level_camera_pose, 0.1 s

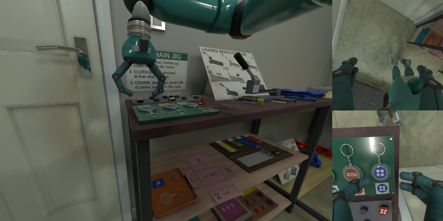R -74 41 329, -3 100 -1, -93 -3 -38, 55, tips 0 -41 135, 12 31 131, -12 31 131. L -359 -176 -67, 0 100 0, 70 0 72, 126, tips 0 75 145, 12 -74 147, -12 -74 147. Base. Head -46 15. Camera 96, 0 25 97, 100 0 0
R482510332497600499407497462055t500500500i500500500m500500500 L410456233500600500570500572126t500500500i500500500m500500500 B500500500 E500500

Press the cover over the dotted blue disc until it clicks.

R490503335499600501407500462047t500508496 E501500
